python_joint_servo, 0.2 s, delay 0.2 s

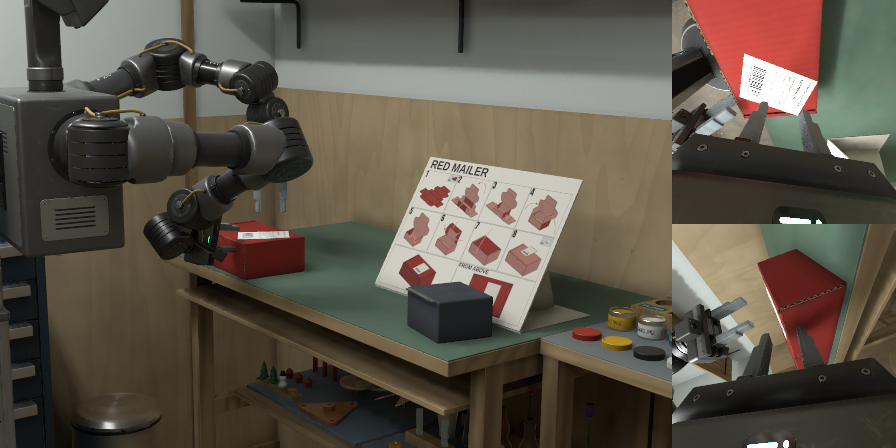R joints 89 -8 -127 121 -16 -100 56, 457 101 87, 87 45 -19, -21 -1 -98, 36. L joints 111 19 -110 87 -68 28 53, 564 123 143, -7 -19 -98, 95 -31 -1, 44. Torso joints 710. Base. Camera -405 -1869 530, 49 85 -19, 87 -50 0
right.servo_j([1.553, -0.147, -2.218, 2.116, -0.286, -1.752, 0.972])
right.gripper.move(0.036)
left.servo_j([1.933, 0.332, -1.927, 1.525, -1.181, 0.485, 0.929])
left.gripper.move(0.044)
torso.move(0.710)
base.move(0.000, 0.000, 0.000)

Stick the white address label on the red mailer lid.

right.servo_j([1.573, -0.142, -2.226, 2.096, -0.293, -1.715, 0.996])
left.servo_j([1.920, 0.283, -1.945, 1.459, -1.168, 0.505, 0.844])
